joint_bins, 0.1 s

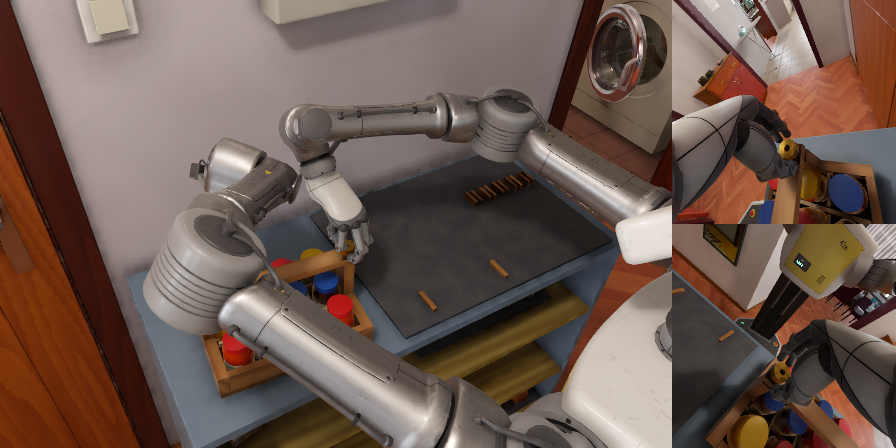R joints 96 23 -72 68 131 -107 -106, 591 24 176, 0 0 -100, -100 5 0, 38, tips 14 24 134, 26 78 135, 7 78 135, -11 44 71. L joints 108 50 -109 93 102 -101 161, 668 290 175, 0 0 -100, 28 -96 0, 38, tips 14 -24 134, 25 -78 136, 7 -78 135, -11 -43 71. Torso joints 633. Base. Camera 18 555 944, 55 -49 -68, -65 -76 2

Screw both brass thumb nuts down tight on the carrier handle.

128 128 128 128 128 128 128 93 128 128 128 128 128 128 128 128 128 128 128 128 128 128 128 129 127 128 127 82 129 125 128 128 132 128 128 131 128 128 128 128 128 128 128 128
